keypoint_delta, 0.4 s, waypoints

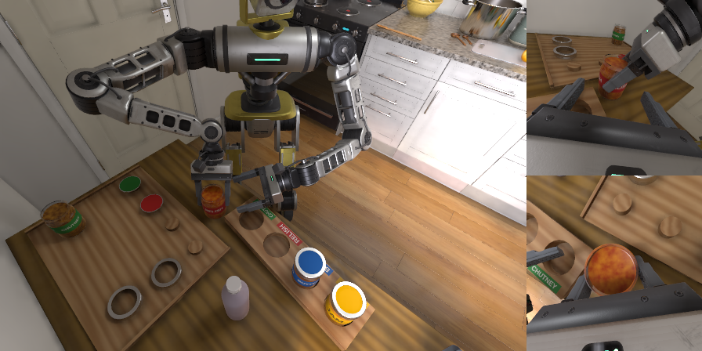R -124 621 428, 1 86 -51, -100 0 -1, 69. L -49 601 443, -95 27 -18, -18 0 98, 101. Base. Camera 674, 3 76 65, 100 -4 0

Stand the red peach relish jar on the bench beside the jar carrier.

R500503501528500500470500499 L499500500 B500500500
